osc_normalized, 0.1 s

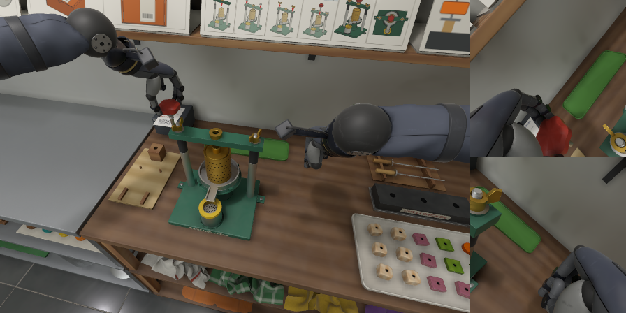R 499 -125 172, 0 0 -100, 100 0 0, 0, tips 21 44 80, 18 48 125, 6 43 75, -10 40 66, -22 39 60. L 595 233 245, 0 0 -100, -90 43 0, 44, tips 15 -16 124, 24 -76 125, 7 -73 125, -10 -43 56, -22 -41 51. Base. Camera 130 9 573, 68 8 -73, 11 -99 0

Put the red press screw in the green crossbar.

[0.000, 0.000, 0.000, 0.000, 0.000, 0.000, 0.99, 0.000, 0.000, 0.000, 0.000, 0.000, 0.000, 0.000, 0.000, 0.000, 0.000, 0.000, 0.000, 0.000, 0.000, 0.000, -0.034, -0.095, 0.094, 0.000, 0.000, 0.000, 0.40, 0.000, 0.000, 0.000, 0.000, 0.000, 0.000, 0.000, 0.000, 0.000, 0.000, 0.000, 0.000, 0.000, 0.000, 0.000, 0.000, 0.000, 0.000]
